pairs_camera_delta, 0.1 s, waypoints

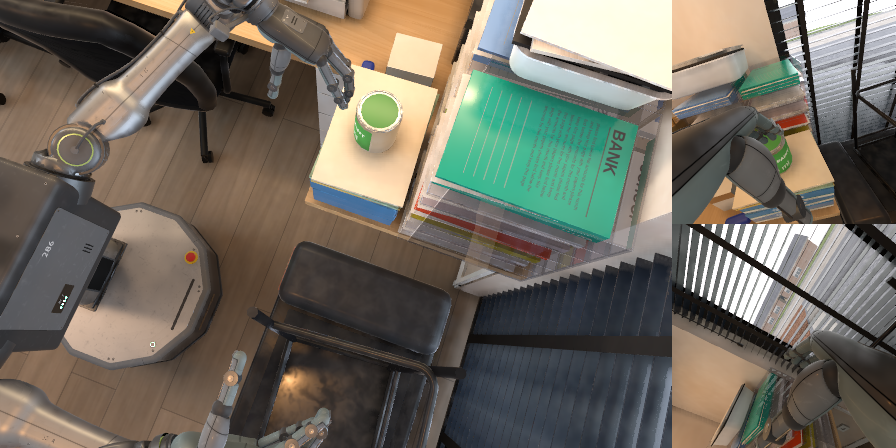R -76 223 617, 58 -81 10, 82 58 -5, 114, tips 18 -13 147, 25 124 148, 5 125 149, -15 125 145, -33 123 122. L -52 -239 869, 4 55 83, -97 -16 16, 114, tips 18 13 147, 25 -124 148, 5 -124 149, -15 -125 145, -32 -119 124. Camera 1163, 1 -23 -97

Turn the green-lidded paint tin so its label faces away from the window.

done
